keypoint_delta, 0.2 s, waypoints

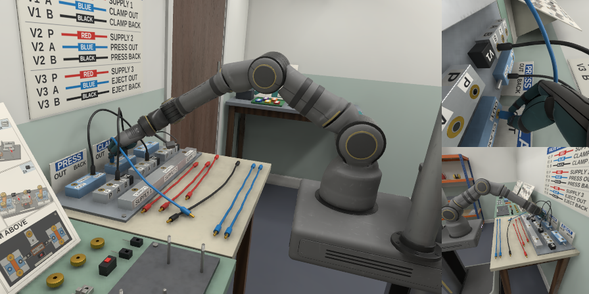R -289 340 892, -56 77 30, -61 -15 -78, 0, tips 7 34 103, 13 51 106, 6 37 56. Base. Camera 402, 2 31 95, 100 -7 0

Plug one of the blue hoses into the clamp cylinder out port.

R499500500503502501503502501t506503499i501491497m500500502
